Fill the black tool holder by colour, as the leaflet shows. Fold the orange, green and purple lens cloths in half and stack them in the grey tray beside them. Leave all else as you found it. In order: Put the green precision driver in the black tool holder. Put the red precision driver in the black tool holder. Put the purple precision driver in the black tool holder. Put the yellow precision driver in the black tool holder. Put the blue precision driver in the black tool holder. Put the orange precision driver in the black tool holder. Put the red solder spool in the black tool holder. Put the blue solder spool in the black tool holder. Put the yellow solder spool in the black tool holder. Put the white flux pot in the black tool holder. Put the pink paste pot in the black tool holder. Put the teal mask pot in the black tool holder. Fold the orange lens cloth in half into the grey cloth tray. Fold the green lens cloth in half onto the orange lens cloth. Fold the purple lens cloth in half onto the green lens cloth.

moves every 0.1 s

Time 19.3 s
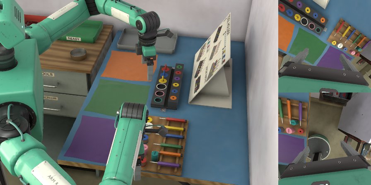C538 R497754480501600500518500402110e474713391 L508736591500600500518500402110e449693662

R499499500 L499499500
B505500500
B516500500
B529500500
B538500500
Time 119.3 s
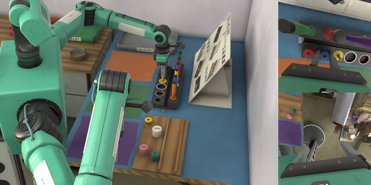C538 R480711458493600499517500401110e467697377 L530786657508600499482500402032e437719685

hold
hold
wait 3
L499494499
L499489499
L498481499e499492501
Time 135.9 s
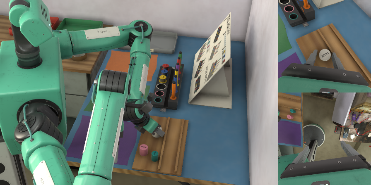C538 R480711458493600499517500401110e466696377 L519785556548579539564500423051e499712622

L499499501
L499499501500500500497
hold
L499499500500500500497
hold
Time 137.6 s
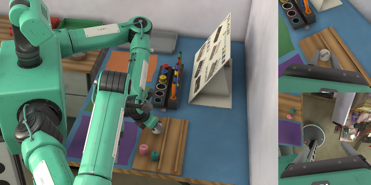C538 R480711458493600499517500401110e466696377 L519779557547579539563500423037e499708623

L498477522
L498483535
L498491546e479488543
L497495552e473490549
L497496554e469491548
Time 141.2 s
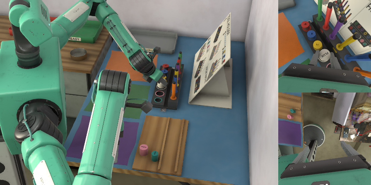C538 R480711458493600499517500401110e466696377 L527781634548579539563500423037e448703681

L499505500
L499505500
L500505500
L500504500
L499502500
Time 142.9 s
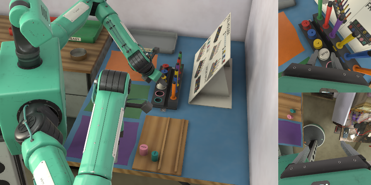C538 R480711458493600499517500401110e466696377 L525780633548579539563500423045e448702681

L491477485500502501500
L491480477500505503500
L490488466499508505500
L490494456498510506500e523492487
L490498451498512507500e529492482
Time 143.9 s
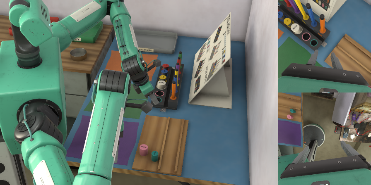C538 R480711458493600499517500401110e466696377 L516772588540590519531506405045e470694665

L490499450498513507500e529497471
L490499450497513507500e527498470
L489499449497513507500e527499467
L489499450498512507500e527500465
L489499450498513507500e525502464
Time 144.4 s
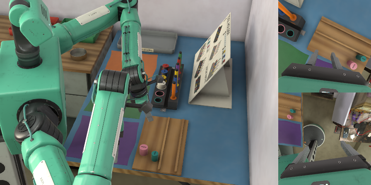C538 R480711458493600499517500401110e466696377 L511772561531595507508505400045e485693648

L489499450498513507500e523503465
L489499451498513507500e521504464
L490499452497512507500e519506463
L490502457498510506500e516507468
L491506463498508505500e514511470
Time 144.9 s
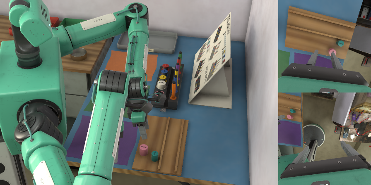C538 R480711458493600499517500401110e466696377 L506773536519598499486501401045e496695628

L493512473499506503500e511513476
Re503501501 L496515483499503501500e506512483
L497514491
L498509496
hold
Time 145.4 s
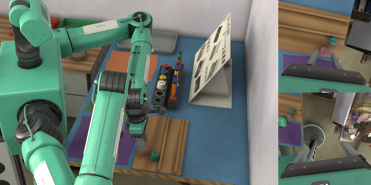C538 R480711458493600499517500401110e467696377 L505780529517598497482500402045e500700620

L498501500
L499499500
hold
hold
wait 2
L499499502
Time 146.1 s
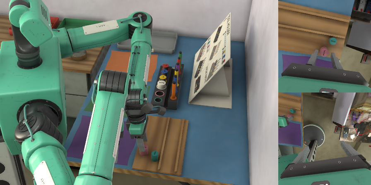C538 R480711458493600499517500401110e467696377 L505780529517598497482500402045e500701619

hold
hold
hold
L499502501
L499506501
L499510501
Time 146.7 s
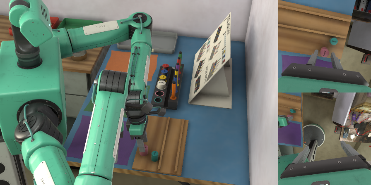C538 R480711458493600499517500401110e467696377 L505782529517598497482500402045e500701620

L499512500
L500510500
L500507501
hold
hold
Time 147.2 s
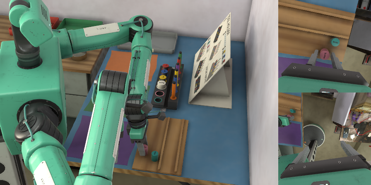C538 R480711458493600499517500401110e467696377 L505786529517598497482500402045e500705619

hold
L499499501500500500497
hold
L499500500500500500497
hold
L499499501500500500497
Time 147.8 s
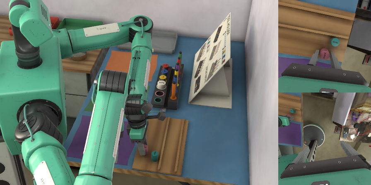C538 R480711458493600499517500401110e467696377 L505786529517598497482500402039e500705619

hold
L499499501500500500497
hold
L498499500500500500497
hold
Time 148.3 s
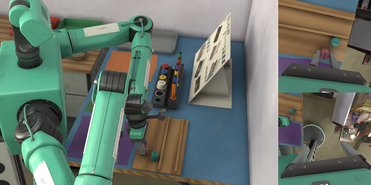C538 R480711458493600499517500401110e467696377 L505786529517599497482500402031e500705619

L499499501499500500497
hold
hold
hold
hold
L499494500
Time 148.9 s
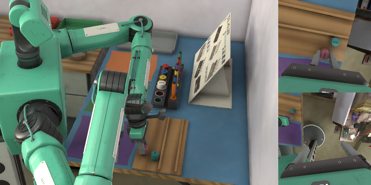C538 R480711458493600499517500401110e467696377 L505786529517599496482499402031e500705620

L499487501
L500479505e497484506
L501475511
L503478522
L505485535
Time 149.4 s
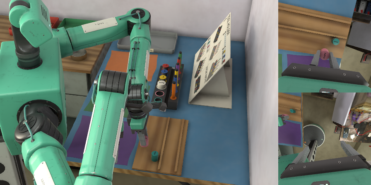C538 R480711458493600499517500401110e467697377 L506776533517598496482500402031e497698625

L508492546
L508496551
L508498553e473497545
L509498553e470495544
L509498553501500499500
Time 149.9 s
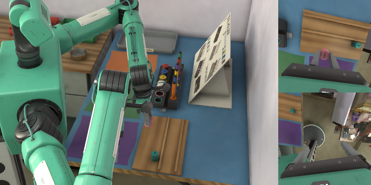C538 R480711458493600499517500401110e466696377 L511774560517598496482499402031e484696650

L508499554
L509498554
L510498553e464501534
L510499552e465502530
L509499551e466502526
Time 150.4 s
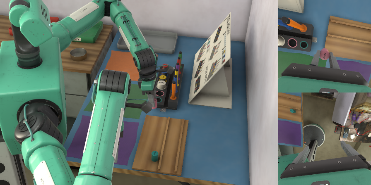C538 R480711458493600499517500401110e466697377 L516773588517598496482500402031e464697670

L510500549e468503523
L511500547e472504518
L510501544e475503515
L509503540
L507506531
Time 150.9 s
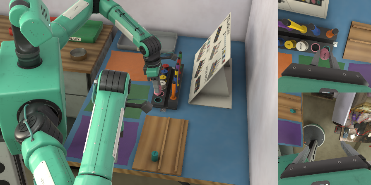C538 R480711458493600499517500401110e467697377 L521774612517598496482500402031e449699679

L505509522
L503511513
L502512509
L501509505
L500505503
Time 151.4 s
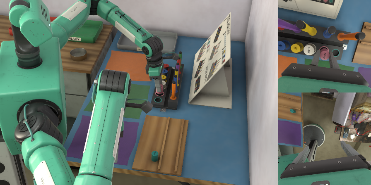C538 R480711458493600499517500401110e467697377 L523780620517598497482500402031e446702681

L500502501
hold
hold
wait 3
L498499499
hold
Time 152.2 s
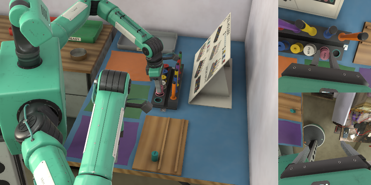C538 R480711458493600499517500401110e467697377 L523781620517598497482500402031e447703681

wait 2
L500500500
L500501500
L499502500
L499503500
L499504500
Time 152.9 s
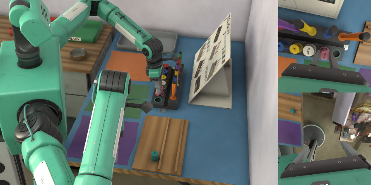C538 R480711458493600499517500401110e467697377 L523782620517598497482500402031e447703681

L500504500
L500505501
L499505501
L499504500
L499503500
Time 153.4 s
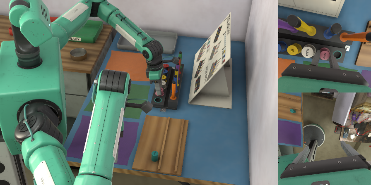C538 R480711458493600499517500401110e467697377 L524785620517598497482500402031e447704681

hold
hold
L499500500500500500507
hold
L499499500
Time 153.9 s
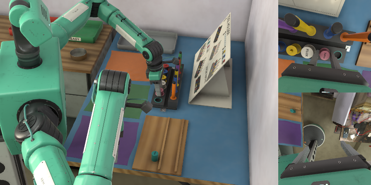C538 R480711458493600499517500401110e467697377 L523785620517598497482500402038e448705681

hold
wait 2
L499495500
L498489500
L497481498e500491499
L496476494e500488499
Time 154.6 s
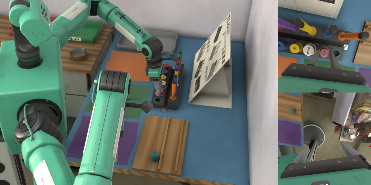C538 R480711458493600499517500401110e466696377 L523780619517598497482500402038e447703681

L495476484
L493482473
L492488461
L490493452
L490496449e534492478
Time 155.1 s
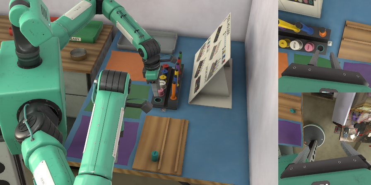C538 R480711458493600499517500401110e466697377 L519773601517598497482500402038e455699677

L491496448
L493497447
L495498447
L496499447e538496465
L497500447e537497462
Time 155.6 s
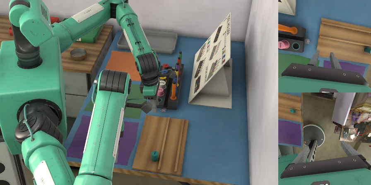C538 R480711458493600499517500401110e467696377 L517772572517598497482500402038e474696661

L497499447e535499460
L497499447e533500457
L498499448e530500456
L498499448e527500455
L498499449e524501454
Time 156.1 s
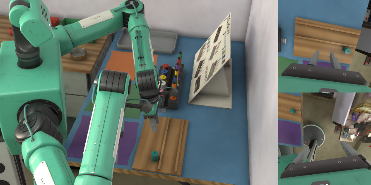C538 R480711458493600499517500401110e467697377 L517772544517598497482500402038e492695637

L497500449e522503452
L497503453e518505456
L497506459499500500500e514508461
L497511471e509509471
L497515481
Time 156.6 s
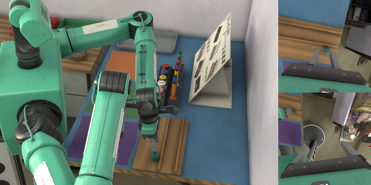C538 R480711458493600499517500401110e467697377 L516776523517598497482500402038e501697615

L498514490
L498509495
hold
L499501500
hold
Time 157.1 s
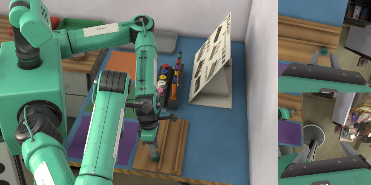C538 R480711458493600499517500401110e467697377 L515780520517598497482500402038e502700611

hold
hold
hold
L499499502
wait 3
L499502501
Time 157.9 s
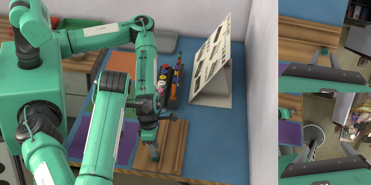C538 R480711458493600499517500401110e467697377 L515780521517598497482500402038e502700612

L499505501
L499509501
L499511501
L499511501
L499507500
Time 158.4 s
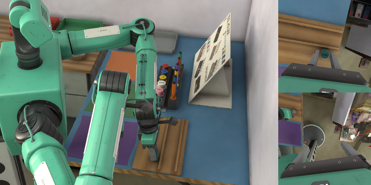C538 R480711458493600499517500401110e467697377 L515785521517598497482500402038e502704611

L499503500
hold
hold
hold
L499499501500500500497
hold
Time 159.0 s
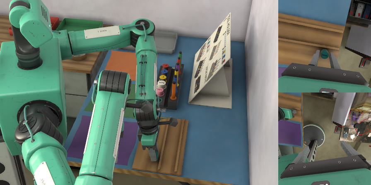C538 R480711458493600499517500401110e467697377 L515786521517598497482500402035e502704611

L499499501500500500497
hold
L499499501500500500497
hold
L499499501500500500497
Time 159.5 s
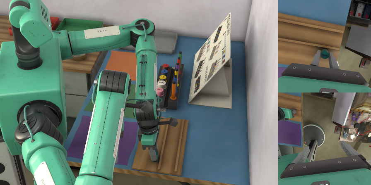C538 R480711458493600499517500401110e467697377 L515786521517599497482500402026e502704611

hold
L499499500500500500497
hold
L499499501500500500497
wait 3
L499494500
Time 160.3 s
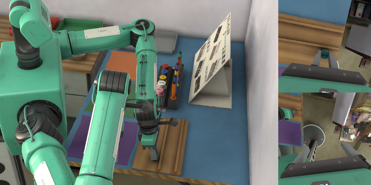C538 R480711458493600499517500401110e467697377 L515786521517599497482500402025e502704611

L499488501
L499480504
L499475509
L499477520e494485519
L500484532e490486532
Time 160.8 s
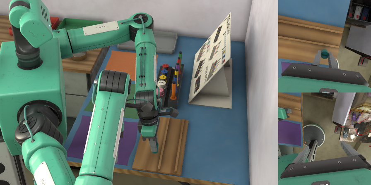C538 R480711458493600499517500401110e467696377 L515776525517599497482500402025e500699616

L500491543e486491541
L499497549e483497544
L500498551e480499546
L500499551e477499546
L500499551e474499545
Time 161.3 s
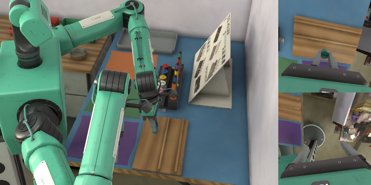C538 R480711458493600499517500401110e466696377 L516774550517599497482500402025e490696640

L500498552e471500544
L500498552e469500542
L500498552500500499500e466500541
L500499551e465502538
L500499551e464502534
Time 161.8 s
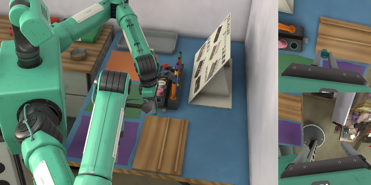C538 R480711458493600499517500401110e466696377 L516773577517598496482499402025e473696662

L503499550
L505499548
L507501543
L508504537
L507507527
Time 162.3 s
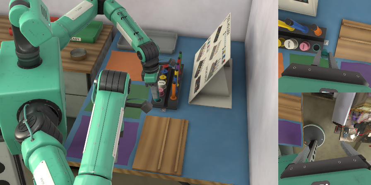C538 R480711458493600499517500401110e466697377 L519774601517598496482499402025e456699676

L505510519e494504504
L503512512e498502501
L502511508
L501508505
L501504503
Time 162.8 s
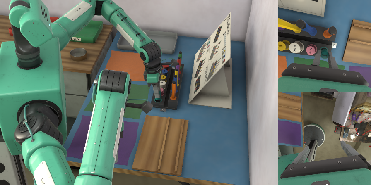C538 R480711458493600499517500401110e467697377 L521780608517598496482500402025e453700677

L500502502
hold
L499499500
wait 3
L499499499
hold
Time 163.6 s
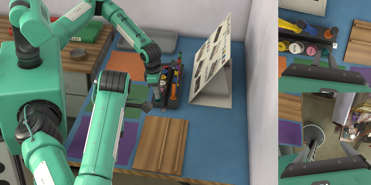C538 R480711458493600499517500401110e467697377 L521781608517598496482500402025e453701677

hold
hold
L499500500
L499501500
L499502500
L499503500
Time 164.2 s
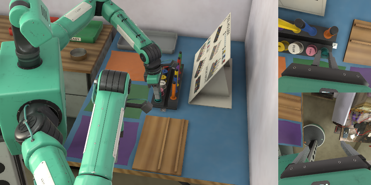C538 R480711458493600499517500401110e467697377 L521782608517598496482500402025e454701677

L499504500
L499505500
L499506500
L499506500
L499505501
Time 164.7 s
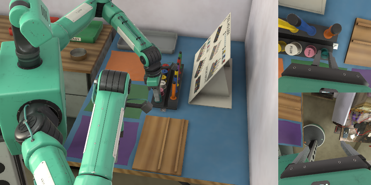C538 R480711458493600499517500401110e467697377 L521785608517598496482500402025e454703677

hold
L499501500
hold
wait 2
L499500500500500500508
hold
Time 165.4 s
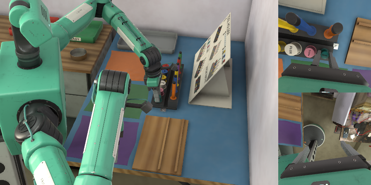C538 R480711458493600499517500401110e467697377 L521785608517598497482500402033e454703677

hold
hold
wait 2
L498495500
L498490500
L497482501
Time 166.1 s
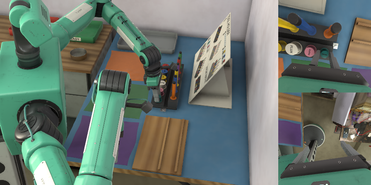C538 R480711458493600499517500401110e467697377 L521784608517598497482500402033e454702677

L495475501500500500514
L491472502
L489472502500500500511e490487504
L490479502
L493486501
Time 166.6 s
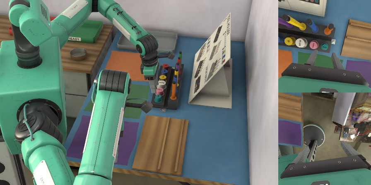C538 R480711458493600499517500401110e466696377 L517771608517598497482500402050e449697680

L496494501
hold
hold
hold
R498497500 L498497500
R499491500e502492501 L499491500e501492499
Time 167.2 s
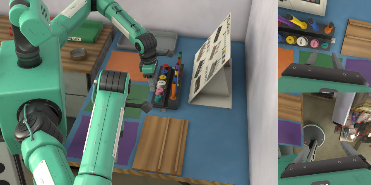C538 R480711458493600499517500401110e466696377 L516769609517598496482500402050e448697680

R499483500e502483501 L499483500e502483499
R499476500e502476501 L499476500e502477499
R498473500e502475501 L498473500e501475499
R498471500e503474502 L499470500e501475499
R499474500e502475501 L499474500e501476499
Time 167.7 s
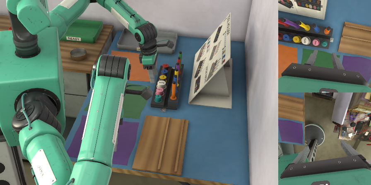C538 R480698458493600499517500401110e467685377 L516756609517598497482500402050e448685680

R499478500e501477501 L499478500e502478499
R499483500e499479500 L499483500e502479499
R499490500e499486500 L499489500e502487499
hold
R499499500
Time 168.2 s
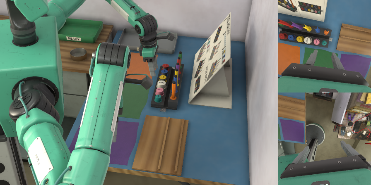C538 R480691458493600499517500401110e466677377 L516749608517598497482500402050e448677680

hold
hold
hold
B501501503
B503505512
